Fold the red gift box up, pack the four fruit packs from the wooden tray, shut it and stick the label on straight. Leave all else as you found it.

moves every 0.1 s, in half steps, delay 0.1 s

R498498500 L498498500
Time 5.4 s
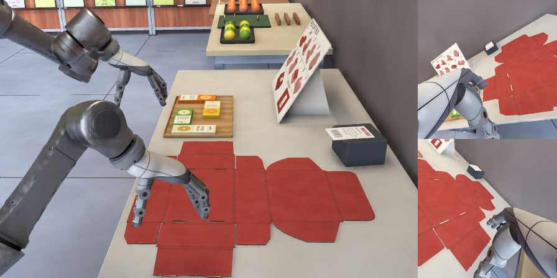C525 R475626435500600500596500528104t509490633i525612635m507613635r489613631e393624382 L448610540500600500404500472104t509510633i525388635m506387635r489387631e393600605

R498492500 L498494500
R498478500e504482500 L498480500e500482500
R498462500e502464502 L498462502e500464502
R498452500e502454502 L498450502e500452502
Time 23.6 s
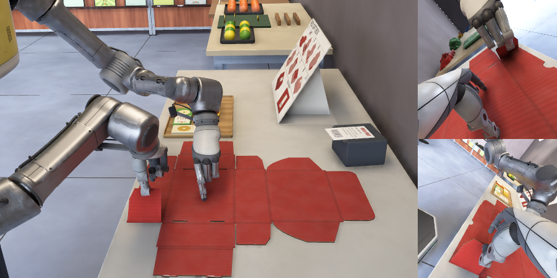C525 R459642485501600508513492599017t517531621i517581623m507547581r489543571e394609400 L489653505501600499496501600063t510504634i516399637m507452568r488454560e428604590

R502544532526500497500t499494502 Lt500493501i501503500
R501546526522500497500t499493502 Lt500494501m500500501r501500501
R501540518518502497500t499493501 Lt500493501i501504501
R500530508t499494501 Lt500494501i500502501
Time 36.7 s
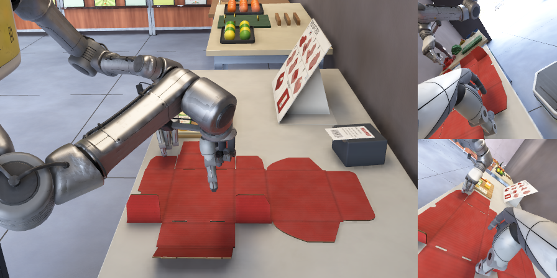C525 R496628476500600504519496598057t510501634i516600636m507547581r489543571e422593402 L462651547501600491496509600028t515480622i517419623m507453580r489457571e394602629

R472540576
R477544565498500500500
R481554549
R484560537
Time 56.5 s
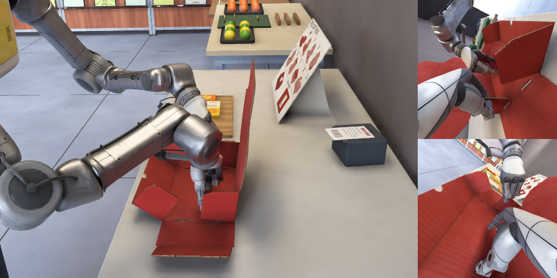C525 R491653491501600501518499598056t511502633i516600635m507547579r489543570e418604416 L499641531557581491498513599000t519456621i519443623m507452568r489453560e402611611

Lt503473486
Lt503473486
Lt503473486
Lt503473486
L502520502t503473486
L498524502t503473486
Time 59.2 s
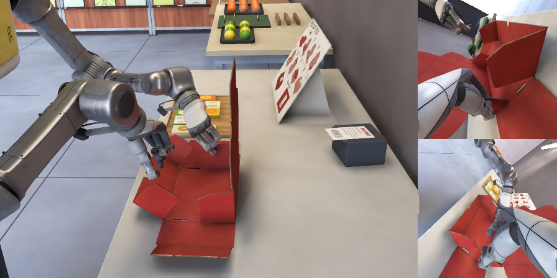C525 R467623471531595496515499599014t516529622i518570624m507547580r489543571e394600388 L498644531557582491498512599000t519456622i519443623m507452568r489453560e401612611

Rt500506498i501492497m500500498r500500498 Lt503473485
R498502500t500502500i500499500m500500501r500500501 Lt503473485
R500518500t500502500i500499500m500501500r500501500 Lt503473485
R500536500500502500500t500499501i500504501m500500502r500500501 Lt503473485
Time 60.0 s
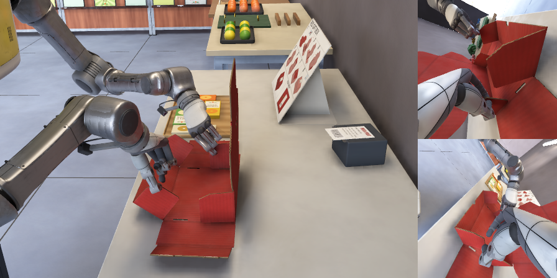C525 R468635471530595495517500599009t517532622i518569624m507547581r489543571e389604390 L498644531557582491498512599000t519456622i519443623m507452568r489453560e401612611

R498528502500502498500 Lt503473485
Lt503473485
Lt503473485
R500498500t500502500i500498500 Lt503473485
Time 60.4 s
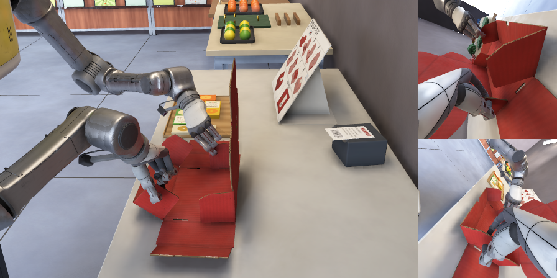C525 R468638471530595495518500598009t517533622i518569624m507547581r489543571e387606392 L498644531557582491498512599000t519456622i519443623m507452568r489453560e401612611

Rt501505500i500494500 Lt503473485
Lt503473485
Rt501505500i501494499 Lt503473485
Rt501505500i501494499 Lt503473485
Rt501505500i501494500 Lt503473485
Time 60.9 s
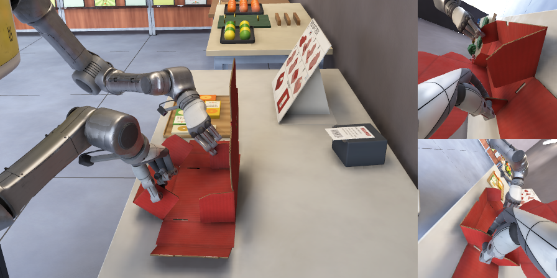C525 R468638471530595495518500598000t518539622i519562624m507547580r489543571e387606392 L498644531557582491498512599000t519456622i519443623m507452568r489453560e401612611

Rt501505500i500495500 Lt503473485
Rt501505500i500495500 Lt503473485
Rt501505498i501495497m500500499 Lt503473485
Rt501515493i503485490m500500497r500500497 Lt503473485
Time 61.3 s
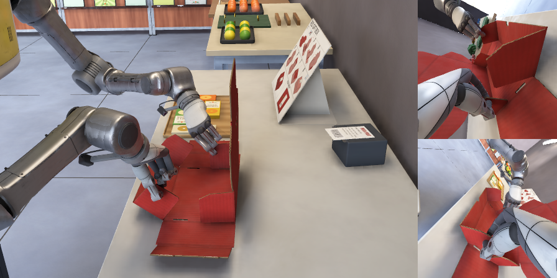C525 R468638471530595495518500598000t518542623i519558625m507547580r489543571e387606392 L498644531557582491498512599000t519456622i519443623m507452568r489453560e401612611

Rt503524487i506477483m500500496 Lt503473485
Rt503526486i505475482r500500497 Lt503473485
R500498500t503526486i505475482m500500497r500500497 Lt503473485
R512500501500500502500t503526486m500500497r500500497 Lt503473485
R526502503500500504500t503526486m500500497r500500497 Lt503473485
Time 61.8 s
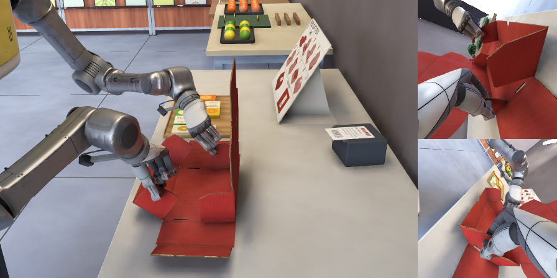C525 R468638471530595495518500598000t519544622i520557623m507547575r489543566e388606392 L498644531557582491498512599000t519456622i519443623m507452568r489453560e401612611

R540508502500500508500t503526486m500500497r500501497 Lt503473485
R548514498501500510500t503526486m500500497r500501497 Lt503473485
R550524495503500510500t503527486m500500497r500501497 Lt503473485
R548532496503502512500t503527486m500500497 Lt503473485
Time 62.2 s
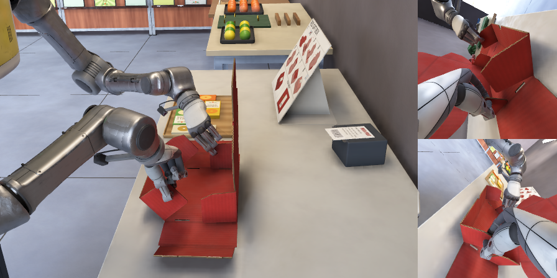C525 R476640471525597496517500599000t519543621i520556623m507547572r489544563e397603394 L498644531557582491498512599000t519456622i519443623m507452568r489453560e401612611

R536534496501502512500t503527486m500501497r500501498 Lt503473485
R522530497501500510500t503527486 Lt503473485
R508524498500500506500t503527486r500502499 Lt503473485
R500518500500500504500t503527486m500501499 Lt503473485
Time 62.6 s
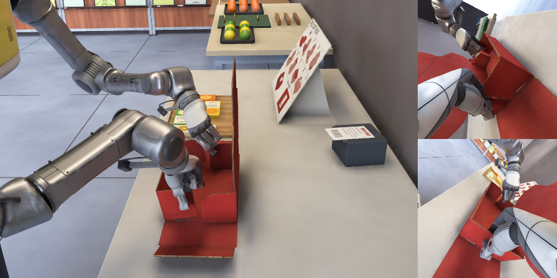C525 R483645470517599497517500598000t519543621i520556623m507548568r489545561e403602396 L498644531557582491498512599000t519456622i519443623m507452568r489453560e401612611

Rt503527486 Lt503473485
R494510500500500502500t503527486 Lt503473485
Rt503527486 Lt503473485
Rt503527486 Lt503473485
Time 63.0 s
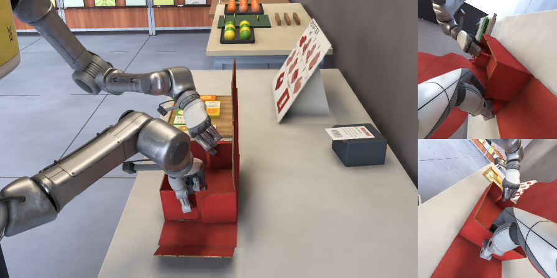C525 R483646470515599498517500598000t519543621i520556623m507549568r489547560e403602396 L498644531557582491498512599000t519456622i519443623m507452568r489453560e401612611

R494510500t503527486 Lt503473485
R494516498t503527486 Lt503473485
R494522498500498500500t503527486 Lt503473485
R494526498t503527486 Lt503473485
R494526498498498500500t503527486 Lt503473485
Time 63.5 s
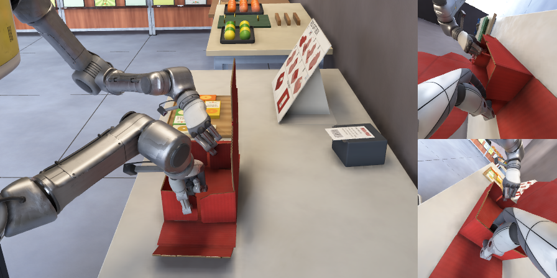C525 R483647470515599498517499599000t518543622i520556623m507549567r489547560e403602396 L498644531557582491498513599000t519456622i519443623m507452568r489453560e401612611

Rt503527486i505476483 Lt503473485
Rt503527486 Lt503473485
Rt503527486 Lt503473485
Rt503527486i505476482 Lt503473485
Rt503527486 L500508502500498500500t503473485
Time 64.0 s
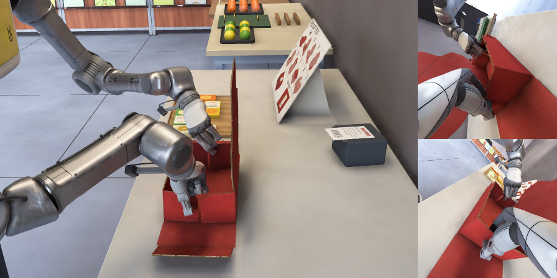C525 R484648470515599497517500599000t518543621i520556623m507549566r489547560e404602396 L498644531557582491498513599000t519456622i519443623m507452568r489453560e401612611

R492510498t503527486 L498508502499498488500t503473485
R490500499t503527486 L496510502499500472500t503473485
R492498498t503527486 L494508502498500464500t503473485
Rt503527486 L494508502498500460500t503473486
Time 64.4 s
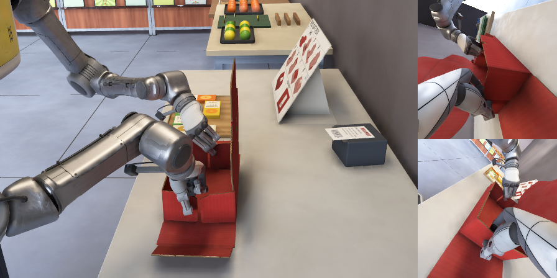C525 R483647470515599497516500599000t518543622i520557623m507549567r489547560e404602396 L498644531569571490500514599000t519456622i520443624m507452568r489453560e394615610

Rt503527486 L494508502498500460500t503473485
Rt503527486 L494506502498500462500t503473485
Rt503527486 L494506502498498468500t503473485
Rt503527486 L494506502499498474500t503473485
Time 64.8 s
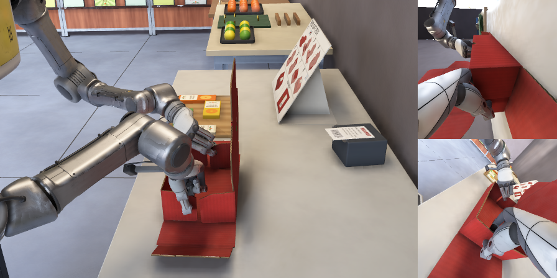C525 R483647470515599497516500599000t519543622i520557623m507549567r489547560e404602396 L498643531585551489503515599000t519456622i520443624m507452568r489453560e384618608

Rt503527486 L496506502499500482500t503473485
Rt502520490i504481487 L496504502499500488500t503473485
Rt500507497i501493496 Lt503473485
Rt500499500i500501500 L498504500500500496500t503473485
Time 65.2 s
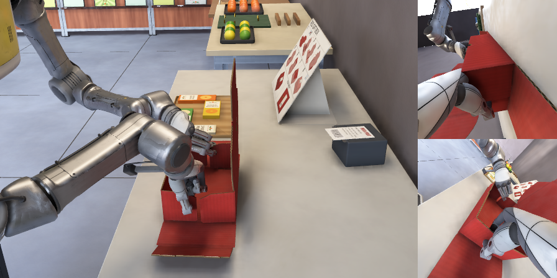C525 R483647470515599497516500599000t518543622i520557623m507549567r489547560e404601396 L498643532589544489504516599000t519456622i520443624m507452568r489453560e382618608

Lt503473485
Rt500499500i500501500 Lt503473485
Rt500499500i500501500 Lt503473485
Rt500497500i500503500 Lt503473485
Rt499493500i499508500m500498503r500499503 Lt503473485
Rt498490500i498511500m500499509r500499506 Lt503473485
